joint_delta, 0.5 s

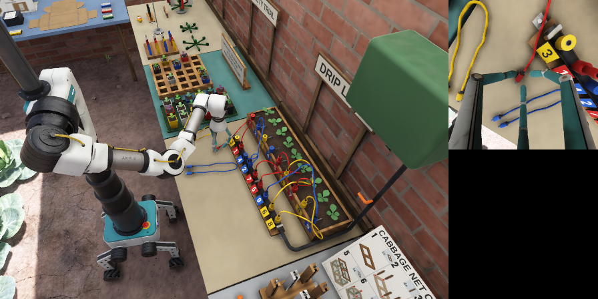R joints 51 -4 -69 70 46 -95 128, 556 134 33, -2 -1 -100, 44 -90 0, 34, tips 0 -24 199, 20 12 200, -20 12 199. Torso joints 427. Base. Camera 436 -760 1156, 10 61 -79, 98 -18 -1

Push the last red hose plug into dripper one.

R497499484482503525498499t500500500i501500500m500500500 B500500500
